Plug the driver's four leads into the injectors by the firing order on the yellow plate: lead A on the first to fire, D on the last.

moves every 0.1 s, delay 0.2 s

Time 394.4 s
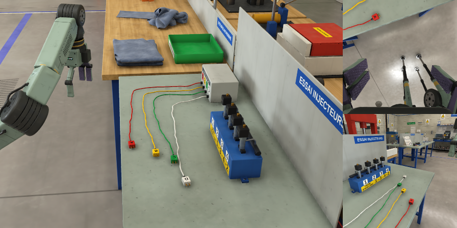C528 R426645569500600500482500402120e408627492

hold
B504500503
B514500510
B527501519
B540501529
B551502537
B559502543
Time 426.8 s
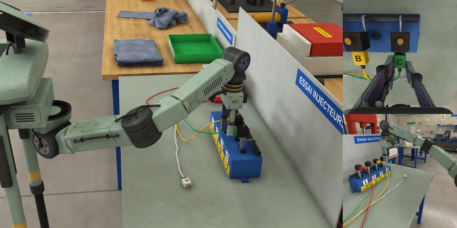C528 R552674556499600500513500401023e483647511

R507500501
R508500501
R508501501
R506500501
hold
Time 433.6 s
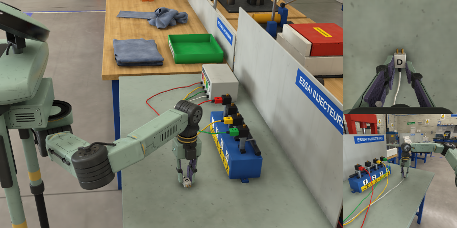C528 R516710538500600500405500468023e453655474

R502462506500487500500
R502459507500483500500
R503457508500482500500
R504460511500482500500e509484514
R505464514500482500500e511484516
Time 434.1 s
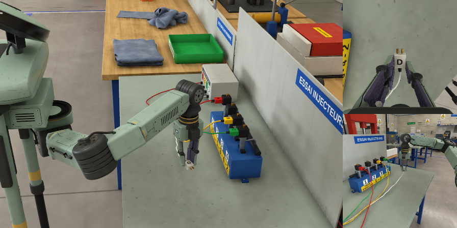C528 R517690541500600500416500446023e455648478

R507469519500481500500
R508474523500481500500
R510480528499482500500
R511486533499482500500
R513491537500482500500
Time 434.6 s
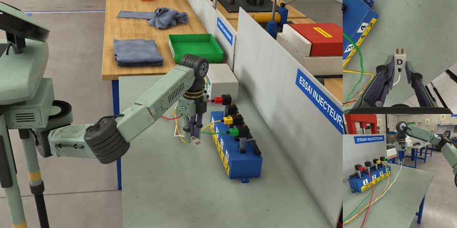C528 R521675552500600500439500421023e464642488

R514495540500482500500
R515497542500482500500
R515497543500481499500
R515497543501481499500
R515497542501482499500
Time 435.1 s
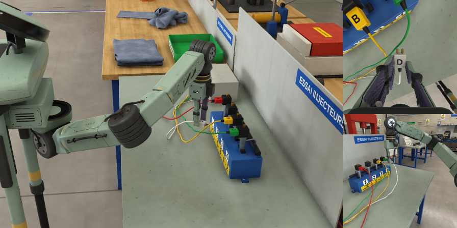C528 R528672573499600499469499405023e477642506

R516498541501482499500
R517500538500482499500
R520504528500484499500
R524507519500485499500
R522508510501488500500
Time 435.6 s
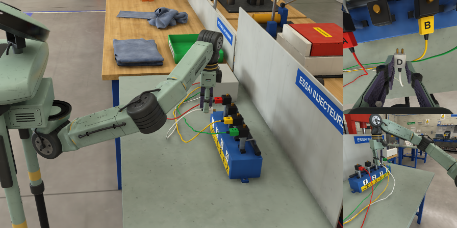C528 R537671593500600499501499400023e486643526

R517507504500492500500
R510504500500496499500
hold
hold
hold
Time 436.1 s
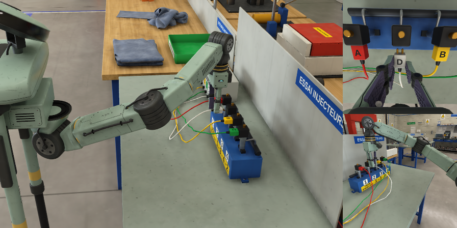C528 R544674596500600500514500401023e489645533

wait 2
R501499500
R502499500
R504500500
R505500501
R505500501
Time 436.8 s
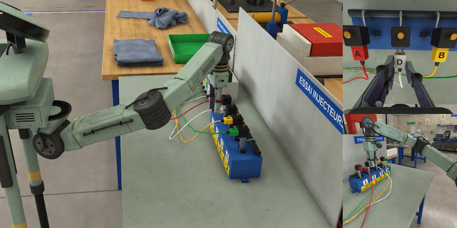C528 R545674596500600500514500401023e489645533

R504500501
R504500500
R505500501
R506500501
R506500501
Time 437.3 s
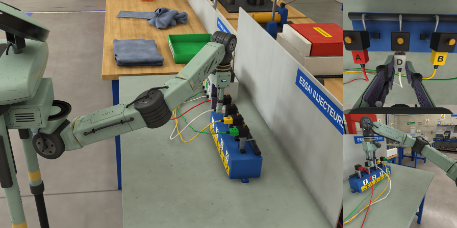C528 R547674596499600499514500401023e489645536

R506500501
R507500501
R507501501
R508501501
R506500501
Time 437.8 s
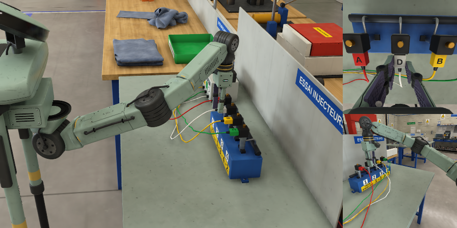C528 R548674596499600499514500401023e490645537

R506500501501501498500
R504500501
R502500500
R501500500
R499500500
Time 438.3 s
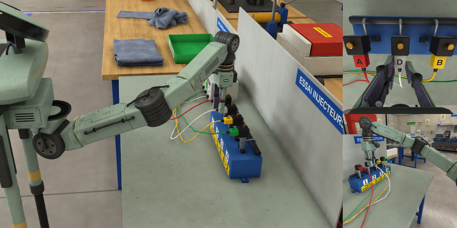C528 R548674596499600500513500401023e489645537

R499500500
hold
hold
R499500500500500500510
hold
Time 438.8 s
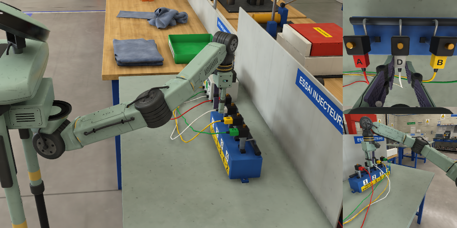C528 R548674596500600500513500401023e489645536

hold
hold
R499496500500500501505
R498490499
R495482499500500500512
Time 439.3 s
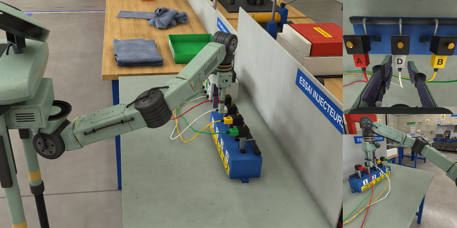C528 R548673596500600500513500401036e489645536

R492474499
R485469499500500500518
R476467498
R469467496500500500513e487479488
R468471495e485478486
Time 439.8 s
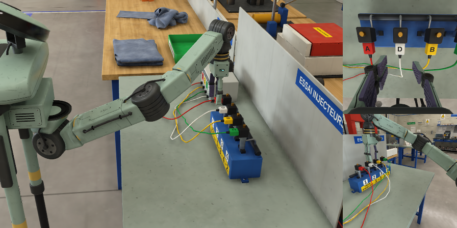C528 R541660596500600500513500401059e486638536

R472478496500500500507e487481488
R480485498e489486492
R488491498
R495496499
hold
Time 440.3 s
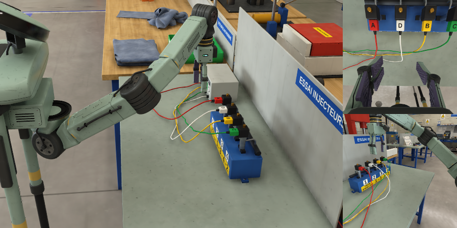C528 R529649594501600500513500401069e480630530

hold
hold
hold
hold
hold
